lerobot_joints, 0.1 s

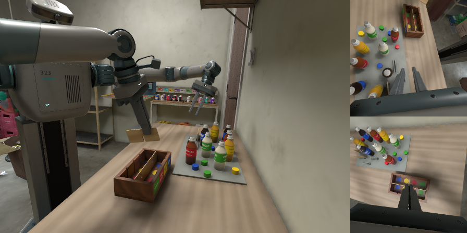R joints 96 20 -85 98 -84 76 -125, 604 50 1003, 8 33 -94, 42 -87 -27, 3. L joints 97 71 -91 87 -60 96 -43, 540 458 989, -14 -45 -88, -86 -39 33, 26. Torso joints 645. Base. Camera 978 -325 1180, -56 79 -24, 81 59 4
{"right_j1.pos": 96.3, "right_j2.pos": 20.4, "right_j3.pos": -85.1, "right_j4.pos": 98.5, "right_j5.pos": -84.3, "right_j6.pos": 76.2, "right_j7.pos": -125.4, "right_grip.pos": 2, "left_j1.pos": 97.5, "left_j2.pos": 70.8, "left_j3.pos": -90.7, "left_j4.pos": 86.9, "left_j5.pos": -60.1, "left_j6.pos": 95.9, "left_j7.pos": -42.6, "left_grip.pos": 20, "t1.pos": 645.3, "forward.pos": 0.0, "left.pos": 0.0, "turn_left.pos": 0.0}

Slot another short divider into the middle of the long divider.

{"right_j1.pos": 98.2, "right_j2.pos": 13.4, "right_j3.pos": -89.9, "right_j4.pos": 90.2, "right_j5.pos": -82.3, "right_j6.pos": 85.3, "right_j7.pos": -126.7, "right_grip.pos": 0, "left_j1.pos": 97.3, "left_j2.pos": 74.1, "left_j3.pos": -92.1, "left_j4.pos": 92.2, "left_j5.pos": -73.3, "left_j6.pos": 94.6, "left_j7.pos": -44.0, "left_grip.pos": 20, "t1.pos": 645.3, "forward.pos": 0.0, "left.pos": -0.1, "turn_left.pos": 0.0}
